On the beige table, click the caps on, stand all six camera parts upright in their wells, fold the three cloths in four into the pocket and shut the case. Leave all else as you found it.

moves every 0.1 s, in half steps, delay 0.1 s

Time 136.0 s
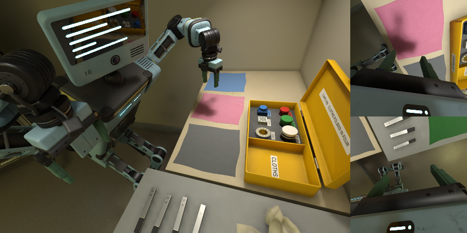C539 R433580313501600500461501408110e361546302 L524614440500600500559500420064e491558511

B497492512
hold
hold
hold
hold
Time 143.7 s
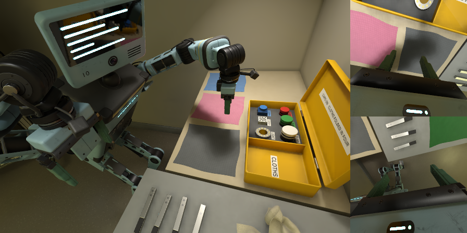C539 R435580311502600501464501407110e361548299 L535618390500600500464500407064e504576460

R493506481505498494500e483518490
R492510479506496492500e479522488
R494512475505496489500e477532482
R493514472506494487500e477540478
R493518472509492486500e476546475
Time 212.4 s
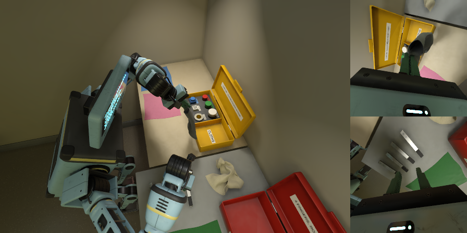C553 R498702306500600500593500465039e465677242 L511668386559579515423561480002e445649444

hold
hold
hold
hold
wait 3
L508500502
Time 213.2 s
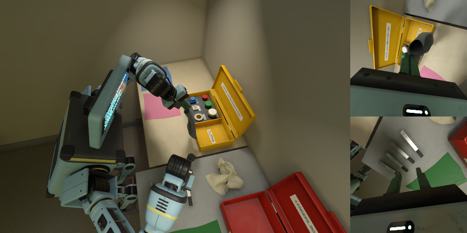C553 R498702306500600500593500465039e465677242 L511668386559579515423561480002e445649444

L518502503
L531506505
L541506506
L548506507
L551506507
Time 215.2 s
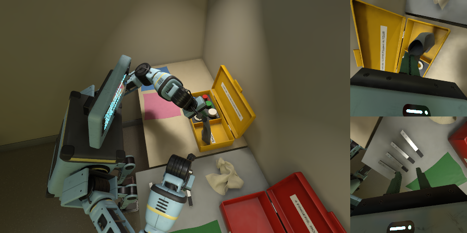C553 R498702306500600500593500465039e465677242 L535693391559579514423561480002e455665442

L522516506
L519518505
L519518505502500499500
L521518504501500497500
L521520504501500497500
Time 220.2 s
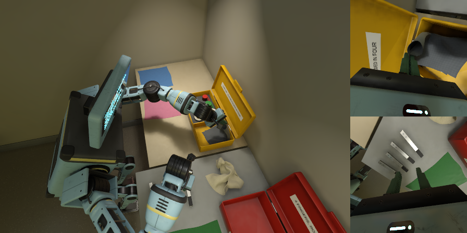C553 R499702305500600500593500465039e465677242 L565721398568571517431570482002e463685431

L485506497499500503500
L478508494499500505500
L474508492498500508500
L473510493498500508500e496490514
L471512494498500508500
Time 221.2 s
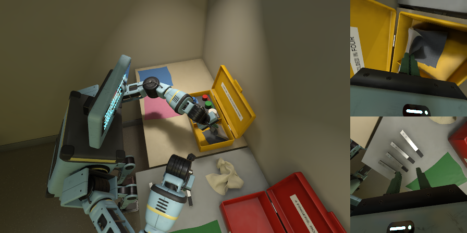C553 R498702305500600500593500465039e465677242 L552727395558580514422560480002e462684438

L477522493498500513500
L478522494498500513500
L478522494497500511500
L481522495497500511500
L485524497497500511500
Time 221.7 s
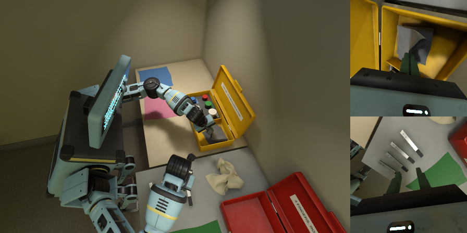C553 R498702306500600500593500465039e465677242 L546734393549586512416551479002e462687439

L487524498496500514500
L489524497496500514500
L491524496497500511500
L489524497498500508500
L489522497498500508500
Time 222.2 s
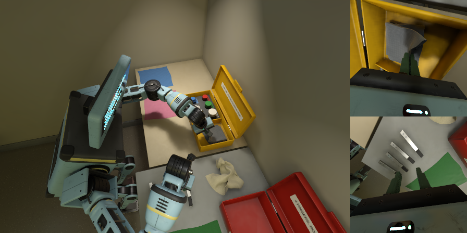C553 R499702305500600500593500465039e465677242 L543740393540591510411541478002e463690438

L494516497498500508500
L496510498e501498495
L497504499499500503500
hold
hold
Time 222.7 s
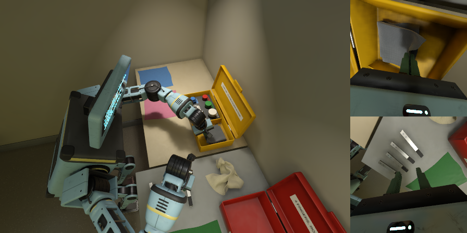C553 R498702306500600500593500465039e465677242 L542743392536593509410537477002e463691437

hold
L500502500
L497502499499500503500
L495502499
L495502499500500504514
L493504500499500505506
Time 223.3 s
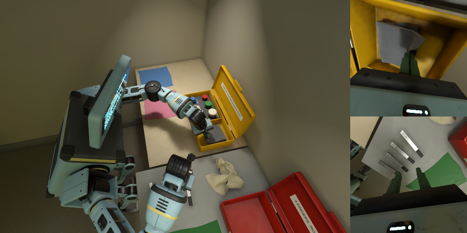C553 R498702306500600500593500465039e465677242 L541743392534594508409535477004e463691437

L495502499497500506507
L496502500499500505500
L495502499499500505503
L495500499500500507500
L495500499500500507500
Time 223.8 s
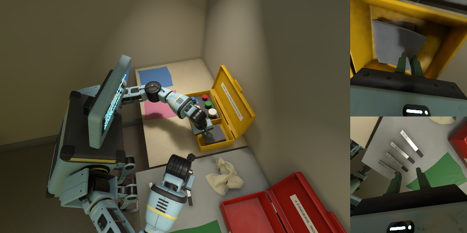C553 R498702306500600500593500465039e465677242 L540744392528596507407529477014e463692436

L492500498498500508500
L489500497497500511500
L486500496496500514500
L484500496495500515500
L483500498495500515500
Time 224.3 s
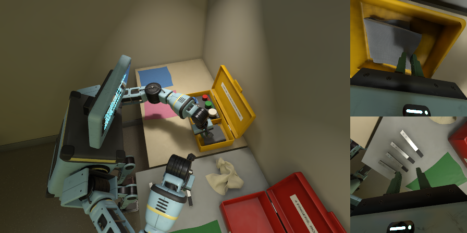C553 R498702305500600500593500465039e465677242 L536744391518598504405518476014e463692434

L483496498496500514505
L487490498498500513500
L490480499499500510500
L491470501
L492462502500500500504
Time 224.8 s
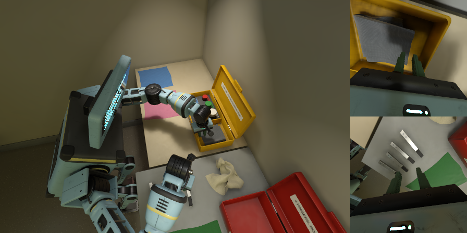C553 R499702305500600500593500465039e465677242 L533739391508600502403508476019e463691432

L493456504501500497500
L491450505501500495505e494466517
L488444507502500492500
L486440508502500492500
L486442508502500492500
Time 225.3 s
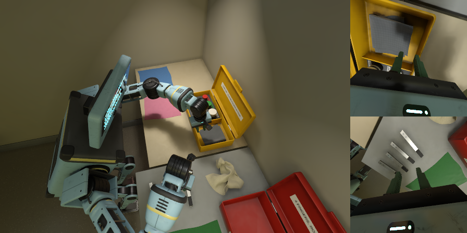C553 R498702306500600500593500465039e465677242 L530725392514599503404514476028e462682437

L486446508501500490500
L490458506502500492500
L494474506502500496505
L498488501
L500498500500500500497
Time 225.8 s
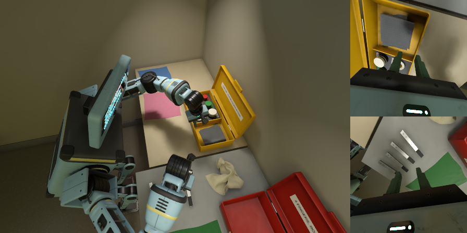C553 R498702305500600500593500465039e465677242 L528715394520598505405520476033e460677441

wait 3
L500500500
hold
hold
B499501500
B497504500
B494509500
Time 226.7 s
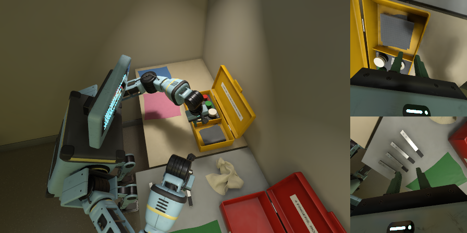C553 R498702306500600500593500465039e464677242 L527716394519598505405520477030e459677441

B491514500
B487518501
B484522501
B482526500
B480529500
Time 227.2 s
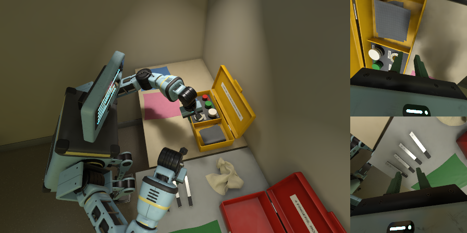C553 R488702315500600500594500465039e455677251 L517716403519598505405520476030e449677450

B478532501
B476534501
B475535500
B475536500
B474537501
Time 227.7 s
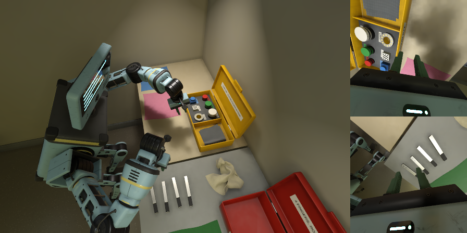C553 R471702330500600500594500465039e438677266 L500715418520598505405520476030e432677466

B474537501
B475535501
B476534501
B477532501
B479530500
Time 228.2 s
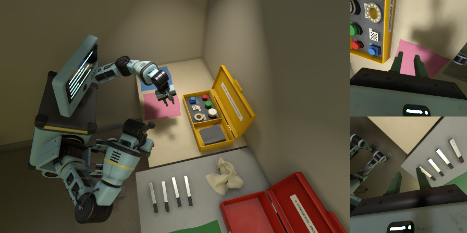C553 R454702346500600500594500465039e420677282 L482716435520598505405520476030e414677481

B482527500
B484523500
B486519501
B489515501
B493511500
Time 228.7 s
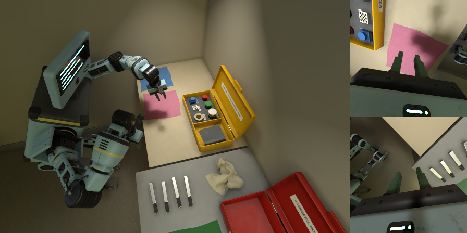C553 R442702356500600500594500465039e410677292 L471715445520598505405520476030e403677491

B496506500
hold
hold
hold
hold
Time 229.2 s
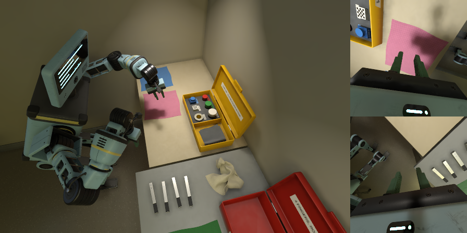C553 R442702357500600500594500465039e408677293 L470716446520598505405520476030e401677492

hold
hold
hold
R502502508500498500500 L500502504500500500504
R507506517 L499504510
R513510530500494500500 L497506518499502503500
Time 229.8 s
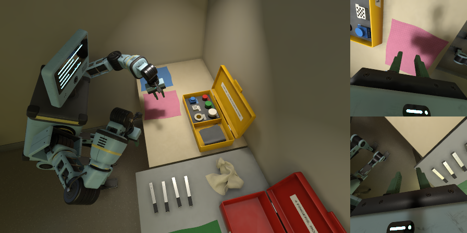C553 R442703359500600500594500466039e409677294 L470716447520598505405520476034e401678493

R516516544500492500500 L495508524499502505500
R522520557500490500500 L493510532499502505500
R528524567500486500500 L493512539499504505500
R530526575500484500500 L492514542498504508500
R531528577500486500500e539492563 L491514544498502508506
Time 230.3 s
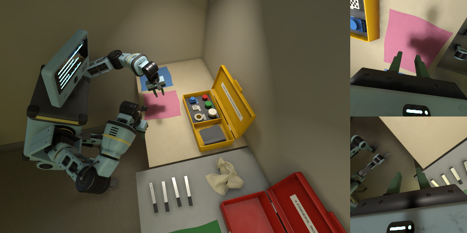C553 R448708375500600500597500477039e419676307 L468719456514599503403514478034e400680500

R531528577502486499500 L491514544500502507500
R532526579501484497500 L491514544500504507500
R532528579500484500500 L491514544498504508500
R529528578500486500500 L491514544498502508500e488502528
R529528578502486499500 L492514546500502507500
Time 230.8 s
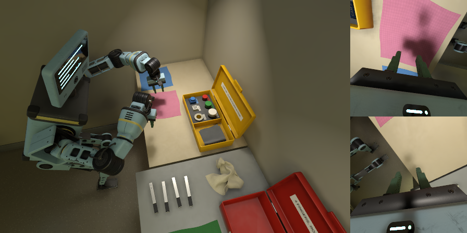C553 R457716397500600499600500491039e429676326 L466723468507600501402507481040e397683508

R531528577502484499500 L491514544500504507500
R530530575502486499500 L492516542498504508500
R529530573502486499500 L492516542499502505500
R525532566499488498500e509510567 L493518536499502505500
R520534558499490498500e507508563 L493520532
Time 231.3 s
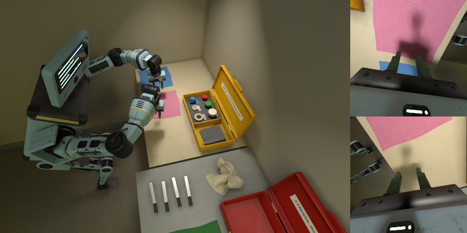C553 R464724417500600500600500505039e434680346 L463727480501600500401501483040e395686514

R518534550502490499500 L496526525499502503500
R515538542502492499500 L497528523
R511542535500494500500 L497530518
R509540532500494500500 L497530515
R509540532 L497532515
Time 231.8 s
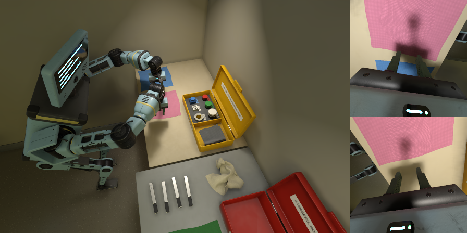C553 R468735429500600500599500512039e435685359 L462735486500600499401499484040e393690518

R508538530501496497500 L498530513
R507532524501496497500 L497524511
R505524520500496500500 L499518510
R504518514 L500512507
R502512508500498500500 L500510504
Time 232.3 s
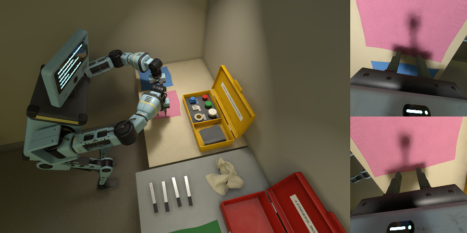C553 R469743435500600500599500516039e434690366 L462741489500600499401500484040e392693520

R502504503
hold
hold
R500502500 L500502500
R500506500 L499506498
R499510498 L499514498
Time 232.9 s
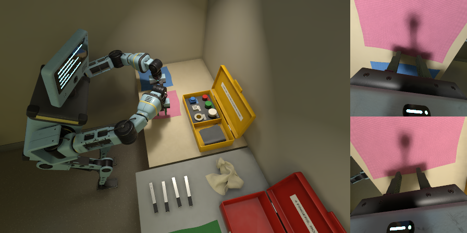C553 R470744436500600500599500516039e434691366 L462742489500600499401500484040e392694521

R501514497 L501518497
R501518497500502500500e502502499 L501520497
R501518497 L501522497e503504498
R499516498 L501522497500502500500
R499516498 L502518496500502500500
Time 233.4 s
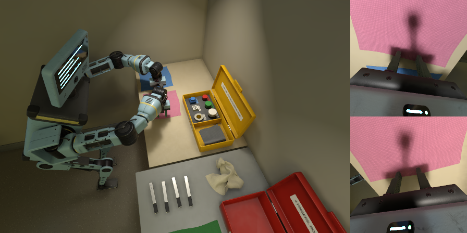C553 R470748435500600500599500515039e435692365 L462747488500600499401500485040e392696520

R500512500 L502516499
R502506499 L502510499
L500506500500500500497
hold
hold
L500506500501500502509
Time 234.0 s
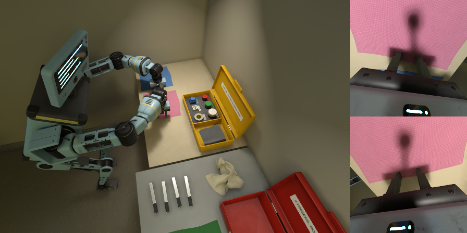C553 R470749435501600500599499515039e435693365 L462749488500600500401500485040e392697520

hold
L500506500498500501490
L500506500498500501514
L500506500500500500506
hold
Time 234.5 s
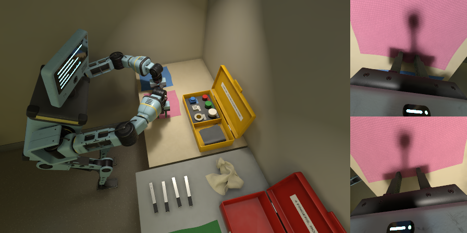C553 R470749435501600500599499515039e435693365 L462749488500600500401500485041e392697520

L501506502499500503497
L501506502499500503490
hold
R500506500500500500495 L498506501500500500505
hold
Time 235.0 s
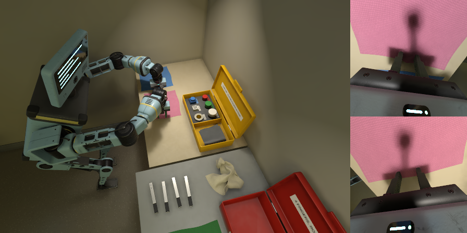C553 R470749435501600500599499516039e435693365 L463749488500600500401500485030e392697520

hold
hold
R502506499499502503495 L501506502501500502495
hold
hold
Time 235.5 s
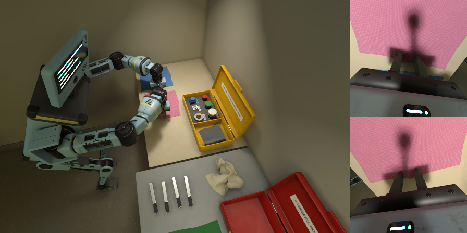C553 R470749435500600500599499515029e435693365 L463749488500600500401500485030e392697520

hold
R500506500500500500495 L498506501498500501494
hold
hold
hold
R499506498499500503495 L501506502501500502495
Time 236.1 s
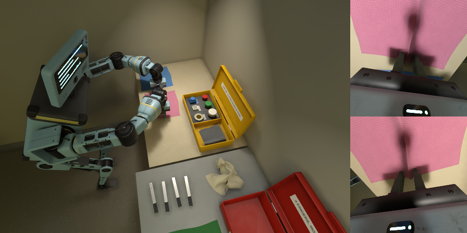C553 R470749435501600500599499515024e435693365 L462749488500600499401500485024e392697520

hold
R500506500
hold
R500506500500500500495 L498506501500500500495
hold
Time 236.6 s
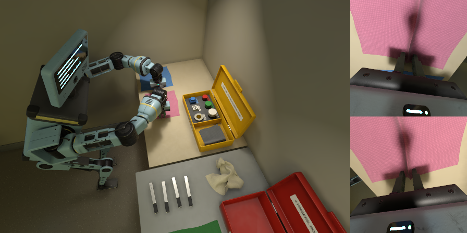C553 R470749435501600500599499515014e435693365 L462749488500600500401500485014e392697520

hold
hold
R500506500499500503495 L501506502501500502496
hold
R500506500500500500500
hold
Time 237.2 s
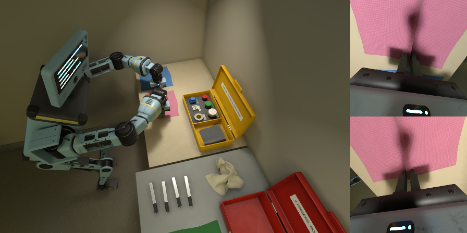C553 R470749435500600500599500515010e435693365 L462749488500600500401500485010e392697520

hold
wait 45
R500506500501500502497 L500506500500500500497
hold
hold
R499506498498500501500
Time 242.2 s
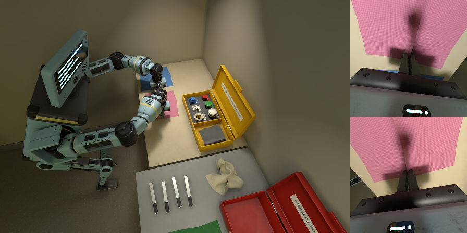C553 R470749435501600501599499515004e435693365 L462749488500600500401500485005e392697520

R500506500498500501495 L499506503498500501495
R500506500
hold
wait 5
R500502500 L498502501
R500496500 L498496501
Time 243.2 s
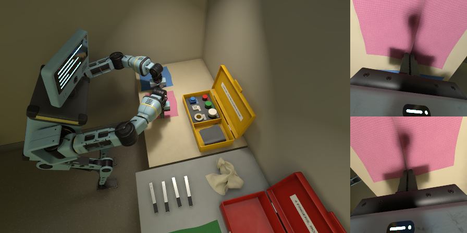C553 R470749435501600500599499515001e435693365 L462749488500600499401500485002e392697520

R497488499 L500488500
R497478499 L500476500
R499468498 L497468499
R499462498 L497462499
R497458499 L497460499
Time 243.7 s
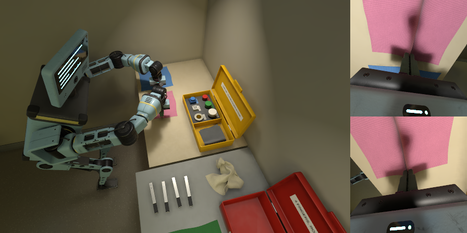C553 R469743435500600500599500515001e434690365 L462742488500600499401499485002e392694520

R496456498 L497458499
R496458498 L495458499501498502500e498470497
R497458499500498500500 L495458499e496470498
R496458500500496500500 L492458498500498500500
R495462499500496500500 L489462497500496500500
